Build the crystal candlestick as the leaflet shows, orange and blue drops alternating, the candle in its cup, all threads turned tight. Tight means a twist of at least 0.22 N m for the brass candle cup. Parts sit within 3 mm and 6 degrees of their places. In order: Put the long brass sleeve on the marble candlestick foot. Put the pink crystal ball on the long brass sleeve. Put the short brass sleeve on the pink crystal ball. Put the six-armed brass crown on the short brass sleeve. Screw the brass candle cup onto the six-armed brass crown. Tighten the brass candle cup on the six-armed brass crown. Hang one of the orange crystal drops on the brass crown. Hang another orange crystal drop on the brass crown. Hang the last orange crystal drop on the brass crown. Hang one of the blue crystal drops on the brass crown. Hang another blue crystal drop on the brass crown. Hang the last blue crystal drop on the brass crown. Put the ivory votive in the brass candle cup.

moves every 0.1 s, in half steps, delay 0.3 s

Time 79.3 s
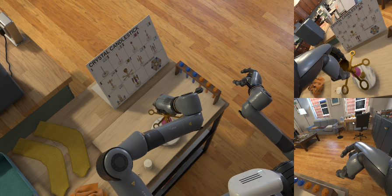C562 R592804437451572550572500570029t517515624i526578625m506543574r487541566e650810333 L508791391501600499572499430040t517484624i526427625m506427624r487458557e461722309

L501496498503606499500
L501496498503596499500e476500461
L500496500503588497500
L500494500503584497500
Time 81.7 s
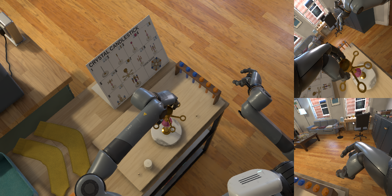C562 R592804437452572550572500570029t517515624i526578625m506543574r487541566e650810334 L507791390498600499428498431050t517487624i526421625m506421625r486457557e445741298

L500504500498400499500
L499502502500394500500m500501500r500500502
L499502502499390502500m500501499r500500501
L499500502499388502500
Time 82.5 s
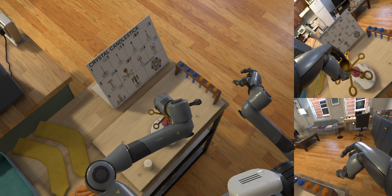C562 R592804437452572550572500570029t517515624i526578625m506543574r487541566e650810334 L507791390502600499571498430048t516486624i526421625m506422624r487460566e456735310

L498496499499426502500i500505499m500504500e575438528
L499496497499458502500i499506499m500505500e548458514
L499498497499484502500i499506500m500505500
L498500499i500499500m500505500
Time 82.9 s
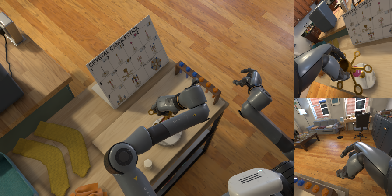C562 R593804437452572550572500570029t517515624i526578625m506543574r487541566e650810333 L507791390502600500599498485048t516486624i526422625m506422624r487460566e468729319

Lt501496500i500501500m500501500
Lt501489499i500503499m500502499r500500498
L500500500500500500500t501484498i500506499m500504498r500500497
Lt501486498
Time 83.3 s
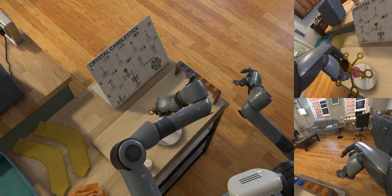C562 R592804437452572550572500570029t517515624i526578625m506543574r487541566e650810333 L507791390501600500600499498044t516487624i526426625m506427625r487460566e475724321

Lt501486498i499507499m500507499r500500497
Lt501486498r500500497
hold
Lr500500497
hold
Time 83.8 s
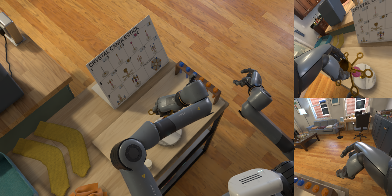C562 R593804437452572550572500570029t517515624i526578625m506543574r487541566e650810333 L508791390501600500600499498041t516484624i526427624m506427624r487460563e475724321

hold
L497502501500532500500r500499498e484490486
L497502501500566500500
L498500499503590499500
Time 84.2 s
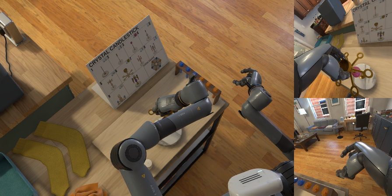C562 R593804437452572550572500570029t517515624i526578625m506543574r487541566e650810333 L507791390501600500600499498041t516484624i526427624m506427625r487460559e475724321

L498500499503604499500r500499499e431494440
L500500500503612499500
L500500500502612501500e430510431
L501500498503612499500
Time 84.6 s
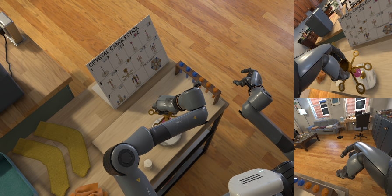C562 R593804437451572550572500570029t517515624i526578625m506543574r487541566e650810334 L507791390501600499587499450041t516484624i526427624m506427625r487459558e464722312

L501500498503610499500e448518438
L501498498503604499500
L501498498503596499500e480500467
L500498500503588499500
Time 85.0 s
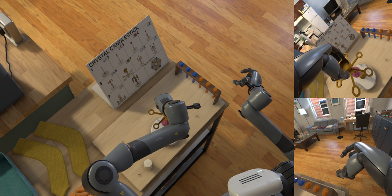C562 R592804437452572550572500570029t517515624i526578625m506543574r487541566e650810333 L508791391500600499523499403041t517484624i526427625m506427625r487458557e450725299

L500496500503582499500
L499498502503580499500e489546511
L500498500503584499500e488586527
L498498499502592501500e498594540
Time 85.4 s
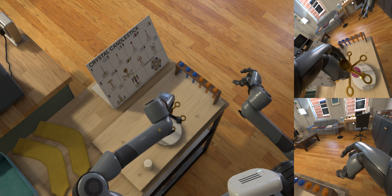C562 R592804437452572550572500570029t517515624i526578625m506543574r487541566e650810333 L508791390498600499463498407041t517483624i526426625m506427625r487458557e448725295

L497498501500598500500
L500498500500604500500
L500498500501602498500
L498498499501592498500e560514569
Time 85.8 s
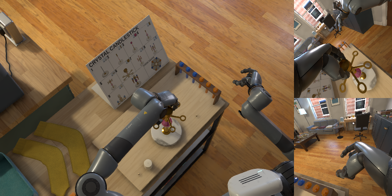C562 R592804437452572550572500570029t517515624i526578625m506543574r487541566e650810334 L508791390498600500411498455041t517483624i526425625m506426625r487458557e448743303

L498498499500570500500t499493499i500505499m500504498
L500498500500538500500t500499500i500501500m500501500
L500498500500502500500t500501500i500499500m500499500
L498498499500460500500t500502500i500498500m500499500
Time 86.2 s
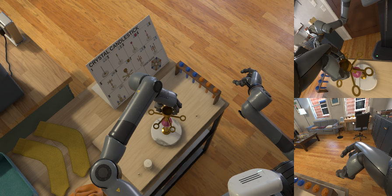C562 R592804437452572550572500570029t517515624i526578625m506543574r487541566e650810334 L508791390500600501403499523041t517483624i526425625m506426625r487458557e459747316

L498498499500426500500t500502500i500498500m500498500
L498498499498404499500t500503500i500498500m500497500e442478433
L498500499498396499500t500501500i500498500
L500498500501398498500e459454431
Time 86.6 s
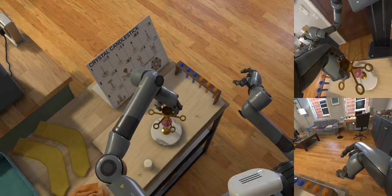C562 R592804437452572550572500570029t517515624i526578625m506543574r487541566e650810334 L508791390499600501402499520044t517485624i526424625m506425625r487458557e457748315

L503500499501402496500e477438442
L503498499501408496500m500498500r500501502
L501500498499414497500m500499500r500501505
L503500499499414497500t500499500r500502506e509454488
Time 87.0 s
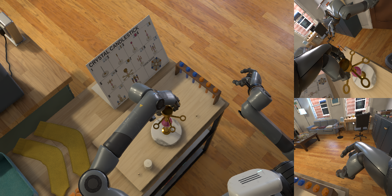C562 R592804437452572550572500570029t517515624i526578625m506543574r487541566e650810334 L507791390498600499413498451049t517486624i526421625m506422625r487458557e447741301

L503502499500414500500m500500499r500501506
L500502500499412502500r500500505
L500502500498402499500
L499502502498394499500e541482551
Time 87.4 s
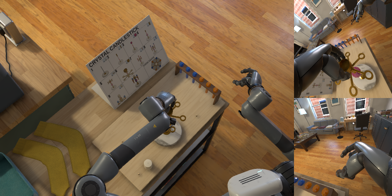C562 R592804437452572550572500570029t517515624i526578625m506543574r487541566e650810334 L508791390500600498462498407049t517486624i526421625m506421625r487459561e446730295

L499502502499390502500
L499500502499388504500e566482569
L500500500497388503500
L498500499497392501500
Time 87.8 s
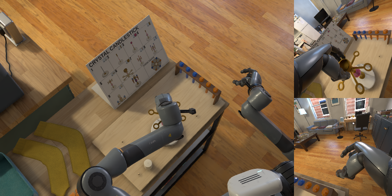C562 R592804437452572550572500570029t517515624i526578625m506543574r487541566e650810334 L507791390501600499532498405048t517486624i526421625m506421624r487460566e452726301

L498500499497404501500t500498500e567504555
L499500497497420501500t500499500i500503500m500502500e562494540
L501500498497450501500t500499500i500505500m500505500
L501500498497478501500i500505500
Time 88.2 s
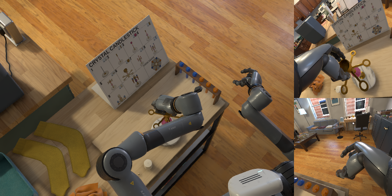C562 R593804437452572550572500570029t517515624i526578625m506543574r487541566e650810334 L507791390502600500591499459050t517487624i526421625m506421624r487459566e466725315

Li499505500m500505500
L498500499500498500500i499506500m500505500
hold
Li500500499m500502500
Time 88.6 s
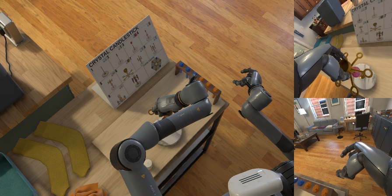C562 R593804437452572550572500570029t517515624i526578625m506543574r487541566e650810334 L507791390501600500600499497045t516487624i526425625m506425624r487459566e474724321

Lt501493499i500503499
Lt501488499i500505499m500503499r500500497
L503500499t501485498i499508499m500505498
L503500499m500506498r500500497
L503500499t501486498i499509498m500507498r500500497
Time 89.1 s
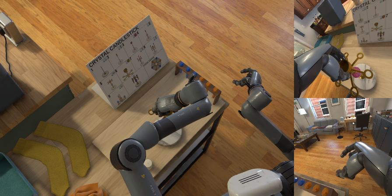C562 R592804437452572550572500570029t517515624i526578625m506543574r487541566e650810334 L507791390501600500600499498042t516486624i526428625m506428625r487459566e474724321

hold
Lr500500497
hold
L503500499500514500500r500499497
L503500499500544500500
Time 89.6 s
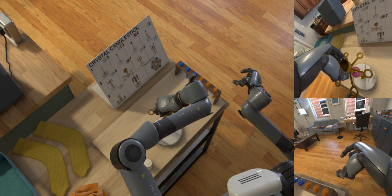C562 R592804437452572550572500570029t517515624i526578625m506543574r487541566e650810334 L507791390501600500600499498040t516485623i526428625m506428624r487459561e475724321

L503500499500574500500e454486464
L503500499501596498500r500499498
L503498499503608499500e428492435
L503498497503612499500
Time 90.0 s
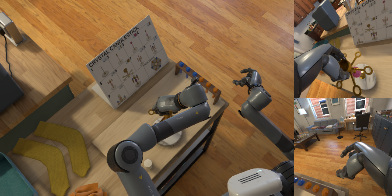C562 R592804437452572550572500570029t517515624i526578625m506543574r487541566e650810334 L507791390501600499597499477040t516485623i526428625m506428624r487458558e472724319

L503498497503612499500
L503498497503612499500e440518433
L503498497503608499500
L503496497503600499500e471504457
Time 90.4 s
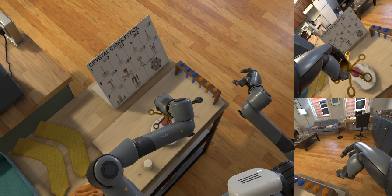C562 R592804437452572550572500570029t517515624i526578625m506543574r487541566e650810333 L508791391500600499553499415040t517484623i526428625m506428624r486458556e458723307

L501496496503592499500
L501496498504586500500e490504486
L501496498504580500500
L501496498503580499500e487562517
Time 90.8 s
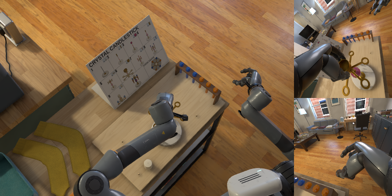C562 R592804437452572550572500570029t517515624i526578625m506543574r487541566e650810333 L508792391499600498479498402040t516484623i526427625m506428624r486458556e449726296

L500496500500586500500e490596533
L498496499502594501500
L498496499502602501500
L500496500502606501500
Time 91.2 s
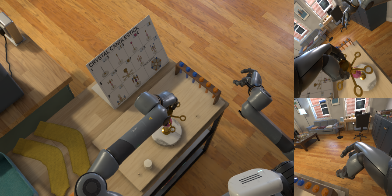C562 R592804437452572550572500570029t517515624i526578625m506543574r487541566e650810333 L509792390499600499421498438040t516484623i526428625m506428625r486458556e446737298

L500496500502598501500
L498496499502584501500t500489499i499508499m500506498e557512564
L498496499500556500500t500495500i500503500m500503500
L499496502499526502500t500501500i500499500m500499500
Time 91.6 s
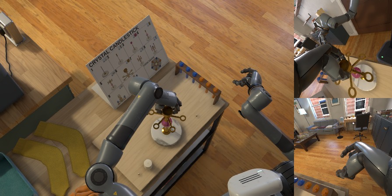C562 R592804437452572550572500570029t517515624i526578625m506543574r487541566e650810334 L509792390499600500400499500040t517485623i526428625m506428625r486458556e452746308

L499498502499482502500
L497498501499444502500t499501500i500498500m500498500e460486459
L496500499499416502500t500501500i500498500m500497500
L498498499499398502500t500502500i500497500m500497500
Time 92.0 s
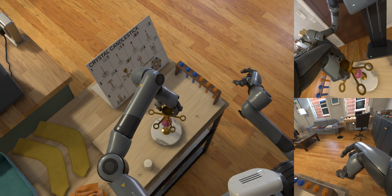C562 R592804437452572550572500570029t517515624i526578625m506543574r487541566e650810333 L509791390500600500405500532043t518486624i526426625m506428625r486458556e460749317

L498500499500394500500t500501500
L500500500501400498500t500499500i500498500m500498500r500500501e467442434
L502500501501406498500t500498500i500498500m500497500r500501505
L500498500501410498500t500498500r500503506
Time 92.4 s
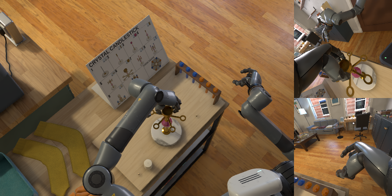C562 R592804437452572550572500570029t517515624i526578625m506543574r487541566e650810333 L508791390498600499405498469048t517488624i526424625m506424625r486458556e450745306

L501500498501414498500r500502507e502452477
L501502498501414498500t500499500r500501505
L501502498500412500500e515472510
L500502500498408499500r500500502
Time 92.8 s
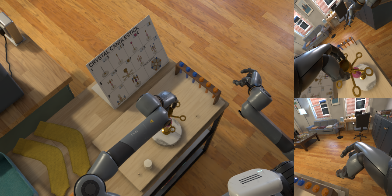C562 R592804437452572550572500570029t517515624i526578625m506543574r487541566e650810334 L508791390499600499446498416049t517486624i526422625m506421625r487460562e446734296

L499500502497400501500
L497502501499392502500e549480559
L499500502499388502500
L497500501499388502500
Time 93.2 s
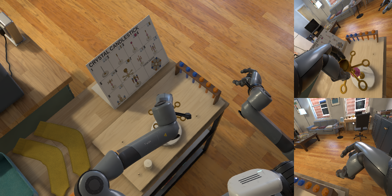C562 R592804437452572550572500570029t517515624i526578625m506543574r487541566e650810334 L508791390501600498510498401048t517486624i526421625m506421625r487460566e448728297

L498500499497388503500e577492569
L498500499497394503500
L501498498499408504500
L501500498499432504500t500495500i499506500m500505500e553496535
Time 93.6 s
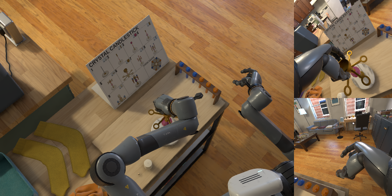C562 R592804437452572550572500570029t517515624i526578625m506543574r487541566e650810333 L508791390502600500580498440048t517486624i526421625m506421625r487460566e459725310

L498498499497462501500
L498498499500486500500t500495500i499506500m500505500
Lt500499500i500502500m500501500
Lt501493499i500504499m500503499r500499499
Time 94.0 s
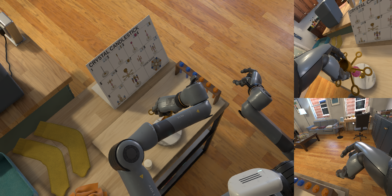C562 R593804437452572550572500570029t517515624i526578625m506543574r487541566e650810333 L508791390501600500600499496043t517484624i526425625m506424625r487460566e474724321

Lt501488498i500506498m500505498r500500497
Lt501485497i500507498m500505498
Lt501486498r500500497
Lt501486498i499508499m500506499r500500497
L496498499r500500497
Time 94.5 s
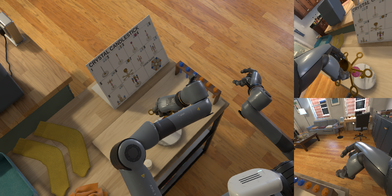C562 R592804437452572550572500570029t517515624i526578625m506543574r487541566e650810333 L508791390501600500600499498041t517483624i526426625m506426625r487460565e474725321

Lr500500497
hold
Li499507499r500499497
hold
